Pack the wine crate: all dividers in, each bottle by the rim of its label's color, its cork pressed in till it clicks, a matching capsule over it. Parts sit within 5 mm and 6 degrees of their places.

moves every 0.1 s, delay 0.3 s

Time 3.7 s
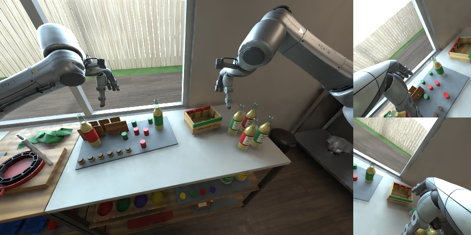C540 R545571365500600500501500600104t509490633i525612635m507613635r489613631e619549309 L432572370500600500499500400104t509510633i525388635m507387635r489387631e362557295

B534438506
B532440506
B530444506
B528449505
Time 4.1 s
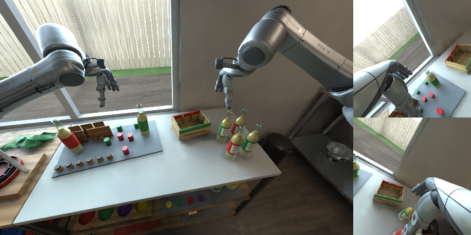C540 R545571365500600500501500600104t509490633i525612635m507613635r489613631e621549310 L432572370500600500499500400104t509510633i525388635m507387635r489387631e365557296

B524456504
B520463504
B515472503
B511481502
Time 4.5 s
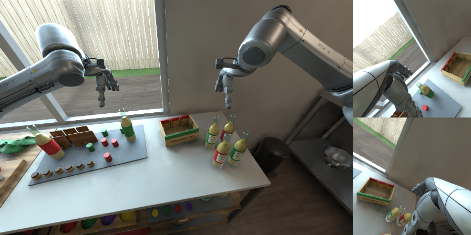C540 R545571365500600500501500600104t509490633i525612635m507613635r489613631e618549309 L432572369500600500499500400104t509510633i525388635m507387635r489387631e361557295

B506489501
hold
hold
hold
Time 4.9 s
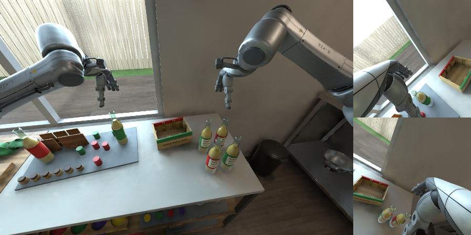C540 R544571365500600500501500600104t509490633i525612635m507613635r489613631e620549309 L432572369500600500499500400104t509510633i525388635m507387635r489387631e363557295

hold
hold
hold
hold
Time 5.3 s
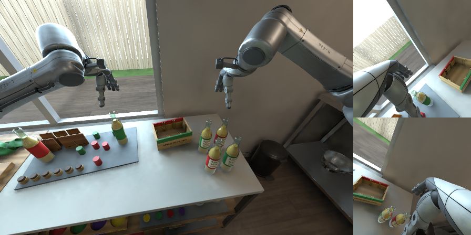C540 R545570365500600500501500600104t509490633i525612635m507613635r489613631e622549311 L432572370500600500499500400104t509510633i525388635m507387635r489387631e365557296

hold
hold
hold
Lr499511501
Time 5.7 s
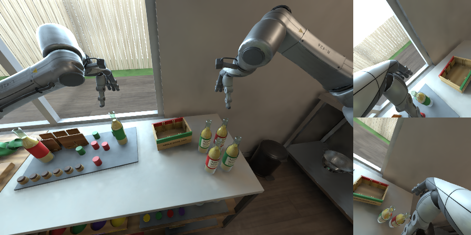C540 R545571365500600500501500600104t509490633i525612635m507613635r489613631e621549310 L432572370500600499499499400104t509510633i525388635m507387635r489387631e364557296

Lr499545493
Li501500500r500563468
Lr501553444
Lr502524450
hold
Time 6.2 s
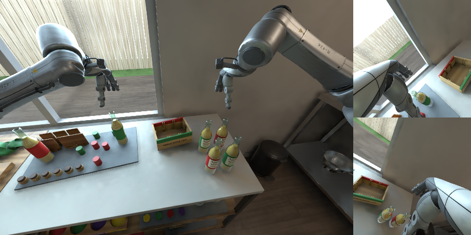C540 R545571365500600500501500600104t509490633i525612635m507613635r489613631e621549310 L432572370500600500499500400104t509510633i525388635m507387635r488394632e365557296

Lr500500492
Lt500498501i500501500r500500498
R506501501 L495502500t501494501i500504501m500504500
R514505505 L485507501500499501500t501491501i500507501m500507500
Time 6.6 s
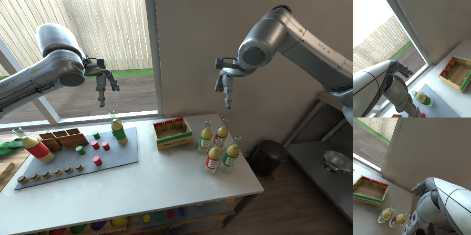C540 R545571365500600500501500600104t509490633i525612635m507613635r489613631e621549310 L432572370500600500499500400104t509510633i526388635m507387635r489457574e365557296

R526510510500501500500 L472513503500498502500t502490500i500510500m500510500
R536514514 L461519505500497502500t501493500i500511500m500511500
R544516518501502500500 L453522507500496503500i500509499m500511500
R548517519501502500500 L450524508500495503500t500498499i500509500m500511500
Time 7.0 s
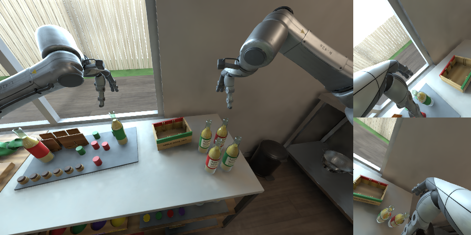C540 R546571366500600500501500600104t509490633i525612635m507613635r489613631e623550309 L431573370500600500499500400101t509507634i526390635m506390635r489457572e363557294

R549518520500502500500 L449524508500495503500t501494500i500510500m500511500
R550519520500502500500 L448525508500496503500t501491500i500511500m500511500
R548519520501502500500e513512483 L448525508500496504500t502490500i500511500m500511500
R546517519501502500500e509512486 L448525507500496504500t502490500i500511500m500511500e493502486
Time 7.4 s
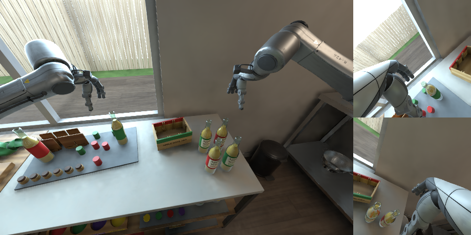C540 R561577373500600500503500600104t509490633i525612635m507613635r489613631e632553300 L414581373496600499504499400078t511498634i526404635m506403635r489457572e357559285

R538514515 L449525507500496503500t502490500i500511500m500511500
R528510511 L448524508501496503500t502490500
R516507505501501499500 L448527507500495504500t502490500i500505500m500505500
R506502502 L448526508500495504500t502490500i500504500m500504500
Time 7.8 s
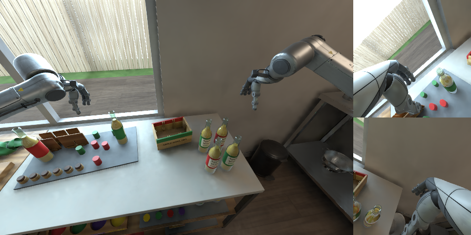C540 R584585382500600499506501600104t509490633i525612635m507613635r489613631e637556293 L390593377492600497510498401051t512487634i526419636m506419635r489457572e353559276

L448525508501496503500t500497499i500504499m500503499r500500499
R500499499 L449525508501496503500t501487497i499509498m500509497r500500497
L449525508500496504500t500499500i500501500m501500500r501500500
L450525508500496504500t500499501i500498501r500500501
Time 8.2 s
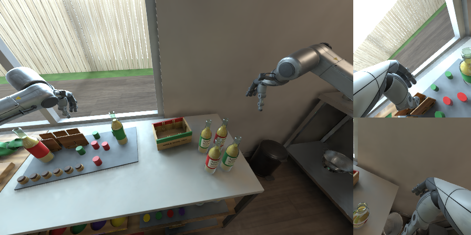C540 R592589386500600500507500600104t509490633i525612635m507613635r489613631e639558291 L368604381488599496517498401030t514474634i526428636m506428635r489457572e351562272

L450525508501496504500t500496499i500501500m500501500r500499500
L451527508501495504500t500500501i500498501m500499501r500500501
L457533507500496503500i500498500r500500501
L467540506500497503500r500500501
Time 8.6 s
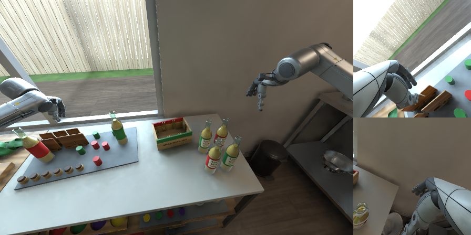C540 R592589386501600500507500600104t509490633i525612635m507613635r489613631e639558290 L346614384484599495522498402022t515469634i525431635m507430635r489457571e352566273

L480539503m500499500
L491531501e509516508
L499518499e505509505
L502507499
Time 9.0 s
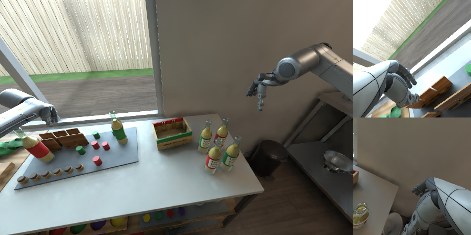C540 R592589386501600500507500600104t509490633i525612635m507613635r489613631e639558290 L328628387481598494527499404023t515469634i525430635m507430636r489456572e356573278

hold
hold
hold
hold
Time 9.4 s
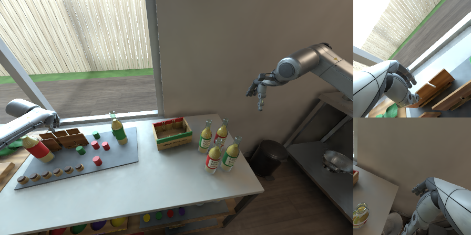C540 R592589386501600500507500600104t509490633i525612635m507613635r489613631e639558290 L325637388480598494527499404024t515469635i525429635m507429635r489456572e358578279

hold
R501499498
R501499497 L501497498
hold
R501499498
hold
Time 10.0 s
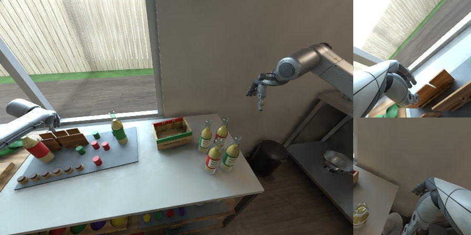C540 R592589386501600500507500600104t509490633i525612635m507613635r489613631e639558290 L325637388480598494527500404024t515469635i525429635m507429635r489456572e358578279

hold
L502505500
L502512500501499500500
L501518500
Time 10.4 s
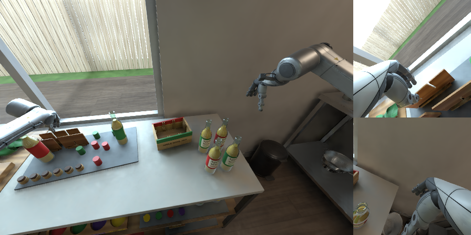C540 R592589385501600500507500600104t509490633i525612635m507613635r489613631e639557290 L325637388480598494528500404024t515469635i525429635m507429635r489456572e358577279

L501520499
L501519499
L500515499
L501509499
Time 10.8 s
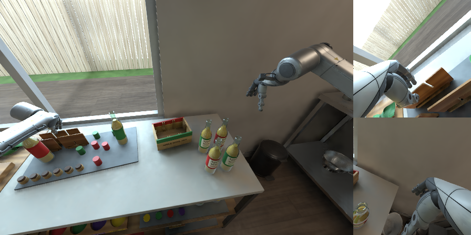C540 R592589385501600500507500600104t509490633i525612635m507613635r489613631e639557290 L326643388480598494528500404024t515469635i525429635m507429635r489456572e359580280

hold
hold
hold
Lt503484498i500506500m500509498
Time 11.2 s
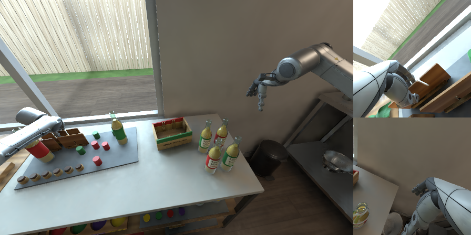C540 R592589385501600500507500600104t509490633i525612635m507613635r489613631e639557290 L326648388480598495528500404024t515469635i525429635m507429635r489456572e361584281

hold
Li500506500m499509499
Li499508499m499508498
Lt501495500i499508499m499509498
Lt501492499i499509498m499510497
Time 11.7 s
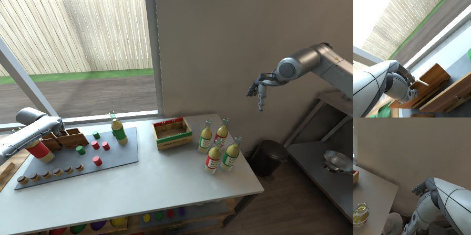C540 R592589385501600500507500600104t509490633i525612635m507613635r489613631e639557290 L326648388480598495528500404005t517456633i525434635m507437634r489456572e361584281

Lt502488497i498511496m499510495
Lt503484495i498512495m500512494
Lt503484494i498512495m500512493
Li498512495
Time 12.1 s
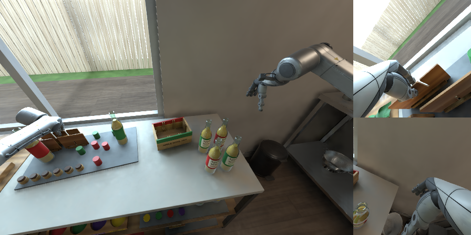C540 R592589385501600500507500600104t509490633i525612635m507613635r489613631e639557290 L326648388480598495528501404001t517458635i525441635m506441635r489456572e361584281

hold
hold
L500489498
L501479498
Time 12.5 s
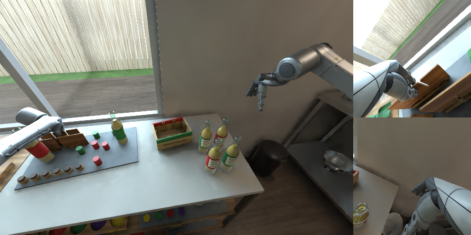C540 R592589385501600500507500600104t509490633i525612635m507613635r489613631e639557290 L326648388480598495528500404000t517459635i525443634m506443633r489456572e361584281

L503467500
L508461502
L521460507
R501499499 L535467512
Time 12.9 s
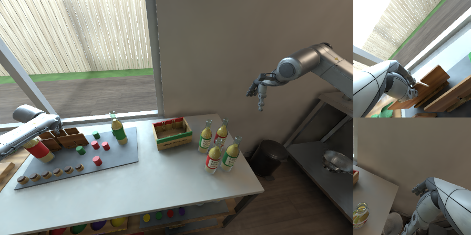C540 R592589385501600500507500600104t509490633i525612635m507613635r489613631e639557290 L326643388480598495528501404000t517459635i525443634m506443633r489456572e360582280

L546477516e508496517
L551487518499499500500e513502521
L553492519e516505524
L554494519
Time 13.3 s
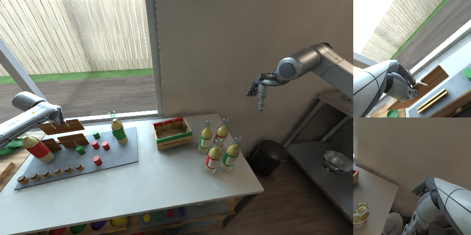C540 R592589385501600500507500600104t509490633i525612635m507613635r489613631e639557290 L336629392480598495528501404000t517459635i525443634m506443633r489456572e358577281

L553493519
L553493518
L553493518
L553493518
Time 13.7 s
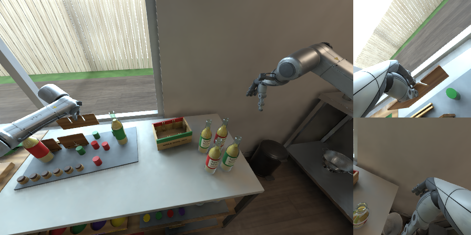C540 R592589385501600500507500600104t509490633i525612635m507613635r489613631e639557290 L357626400480598494529500404000t517459635i525443634m506444633r489456572e363578288

L554493516
L554493514500499500500e528502527
L554494511e528501525
L555493509
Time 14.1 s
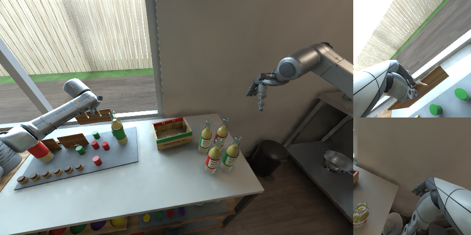C540 R592589385501600500507500600104t509490633i525612635m507613635r489613631e639557290 L376624407480598494529500404000t517459635i525443634m506444633r489456572e372581299

L556493506
L556493504
L555493501
L556493498
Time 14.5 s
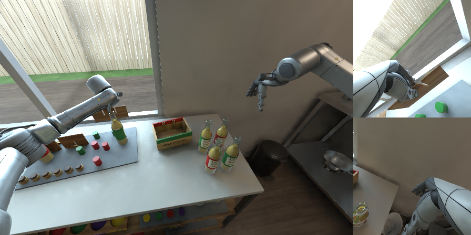C540 R592589385501600500507500600104t509490633i525612635m507613635r489613631e639557290 L398622412480598494530500405000t517459635i525443634m506444633r489456572e382582308

L555493495e529501517
L555493493500499499500e530500516
L554493491e531501515
L555494489e533502514
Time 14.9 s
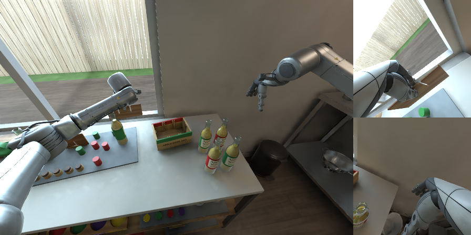C540 R592589385501600500507500600104t509490633i525612635m507613635r489613631e639557290 L421620414480598494530500405000t517459635i525443634m506444633r489456572e394584316

L554494487e533502513
L554493486e535501513
L554493486e537500512
L553494487e539499511
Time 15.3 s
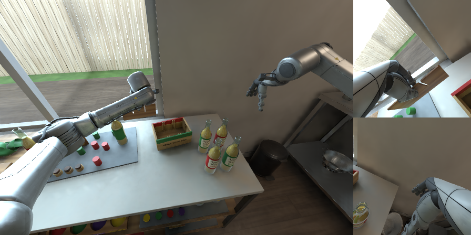C540 R592589385500600500507500600104t509490633i525612635m507613635r489613631e639557290 L447617410481598494531500405000t517459635i525443634m506444633r489456572e405584321

L553493487e540498510
L553495487500499500500e542498509
L551497487e542498507
L545502488
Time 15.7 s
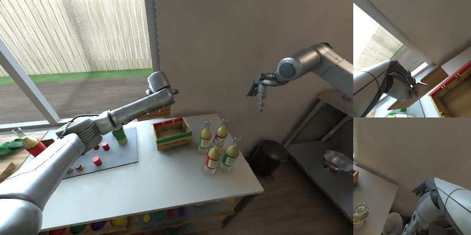C540 R592589385500600500507500600104t509490633i525612635m507613635r489613631e639557290 L467615405481598494531500405000t517459635i525443634m506444633r489456572e419585326

L529509492
L513515495
L503512497
hold
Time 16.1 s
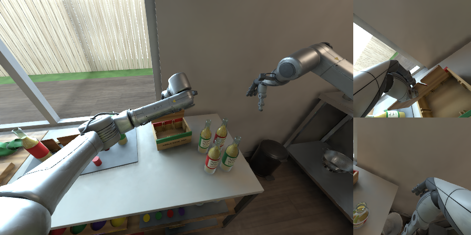C540 R591589385500600500507500600104t509490633i525612635m507613635r489613631e638557290 L489615400480598494532500405000t517459635i525443634m506444633r489456572e434584329

hold
L499498499
hold
hold
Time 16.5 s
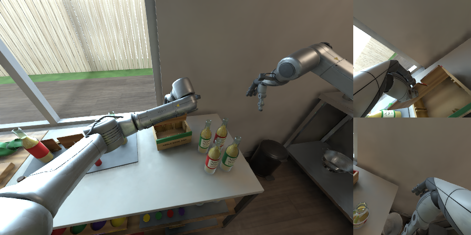C540 R591589385500600500507500600104t509490633i525612635m507613635r489613631e638557290 L492619400481598494532500405000t517459635i525443634m506444633r489456572e438587328

L497499499
L496499499
hold
hold
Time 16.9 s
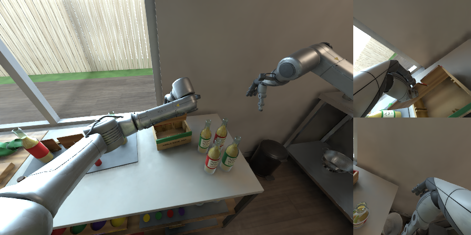C540 R591589385500600500507500600104t509490633i525612635m507613635r489613631e638557290 L492619400481598494532500405000t517459635i525443634m506444633r489456572e438587328

hold
L499500499498500499500
L499502500496500498500
L498504501494499497500
L498504501494499497500
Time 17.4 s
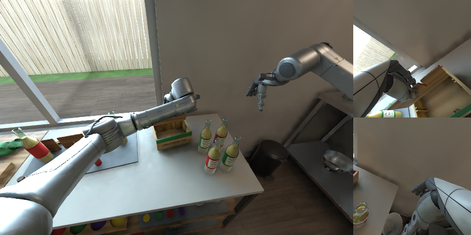C540 R591589385500600500507500600104t509490633i525612635m507613635r489613631e638557290 L491619400481598494532500405000t517459635i525443634m506444633r489456572e437587328

L498505501494499497500
L499506501495499497500
L499509500496500498500
L499511499499500499500
